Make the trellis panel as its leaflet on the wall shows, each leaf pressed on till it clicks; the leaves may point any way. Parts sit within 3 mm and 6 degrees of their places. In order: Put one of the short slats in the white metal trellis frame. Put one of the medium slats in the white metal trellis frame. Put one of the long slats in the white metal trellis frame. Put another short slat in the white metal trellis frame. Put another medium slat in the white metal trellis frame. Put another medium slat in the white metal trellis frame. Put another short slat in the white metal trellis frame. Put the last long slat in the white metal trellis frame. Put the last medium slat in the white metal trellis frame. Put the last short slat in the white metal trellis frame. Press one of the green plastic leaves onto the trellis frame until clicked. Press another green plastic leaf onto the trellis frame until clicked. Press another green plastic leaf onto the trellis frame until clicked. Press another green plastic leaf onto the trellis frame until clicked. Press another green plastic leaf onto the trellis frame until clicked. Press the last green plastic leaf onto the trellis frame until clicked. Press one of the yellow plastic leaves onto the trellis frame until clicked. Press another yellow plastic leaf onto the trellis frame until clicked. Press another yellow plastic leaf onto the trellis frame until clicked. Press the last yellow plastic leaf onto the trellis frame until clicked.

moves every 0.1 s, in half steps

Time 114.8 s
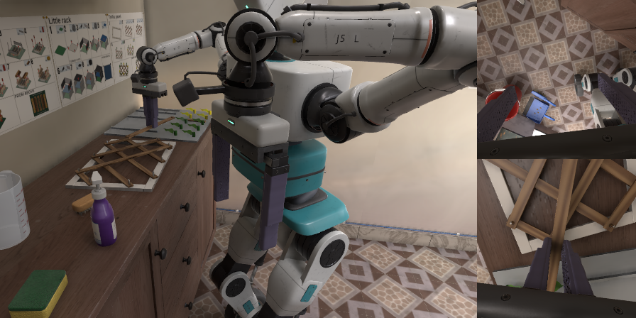C525 R418612561500600501410500544017e482528596 L503576357500600500450500587128e578509358

R492502391500520500500e428542491
R492504391498520501500e423554487
R491504394498520501500
R493504393498518501500
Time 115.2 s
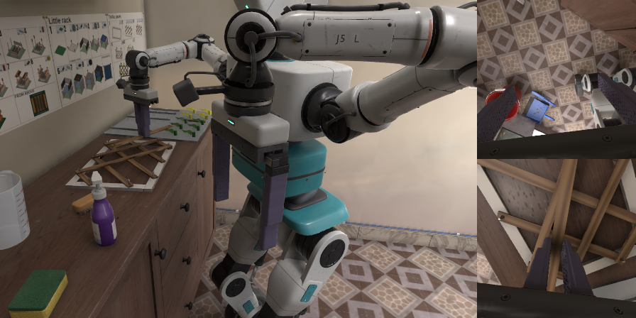C525 R416612538500600500418500557017e466540594 L503576358500600500450500587128e578509358

R492506391500518500500
R492506391500518500500
R491506394500516500500
R493506398498514501500e427580413
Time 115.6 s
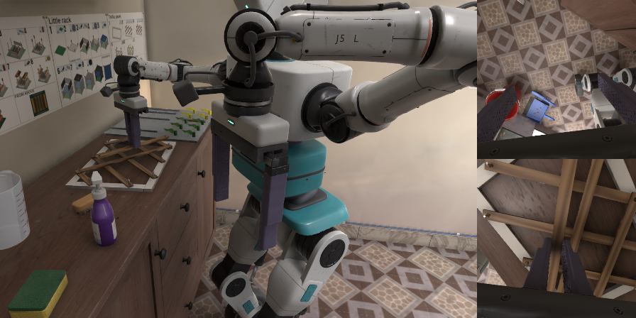C525 R414614512500600500427500568017e445563580 L503576358500600500450500587128e578509358

R493506404498512501500e438542418
R494504426500508500500e455512439
R496504449500504500500e471498461
R499502474498502501500e487494482
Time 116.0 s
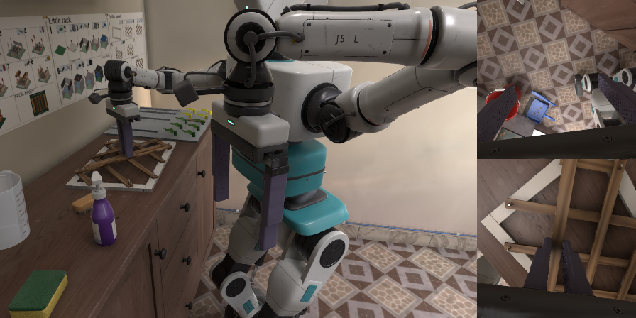C525 R413615498500600501431500572017e435568566 L503576357500600500450500587128e578509358

R500500491e497490499
R501500497
hold
hold
hold
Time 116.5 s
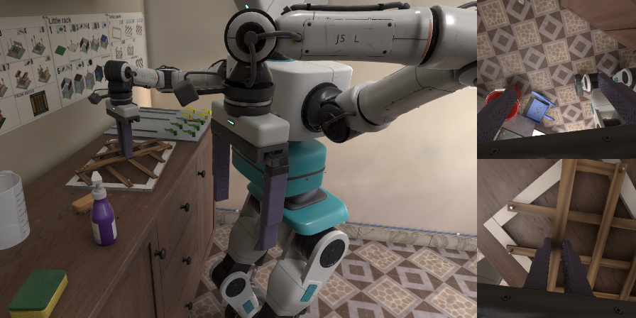C525 R413615497500600500431500572017e434567566 L503576358500600500450500587128e578509358

R498512501
R498526501
R501536502
R501538502
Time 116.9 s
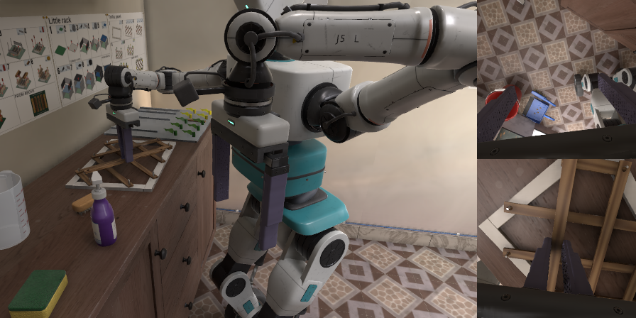C525 R413619497500600500431500572017e435568567 L503576358500600500450500587128e578509358

R500536500
R500530500
R499522498
R500518500
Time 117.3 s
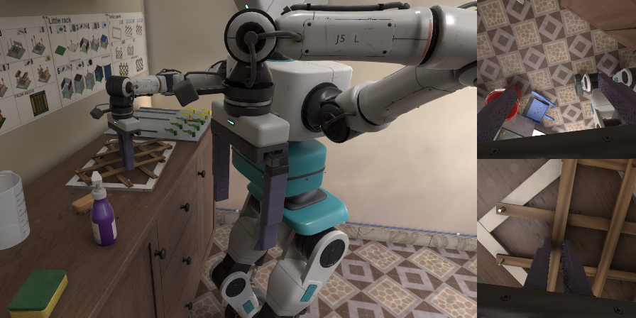C525 R412626497500600500431500572017e436570567 L503576358500600500450500587128e578509358

R502510499
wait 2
R500502500500500500510
R500502500500500500508
hold
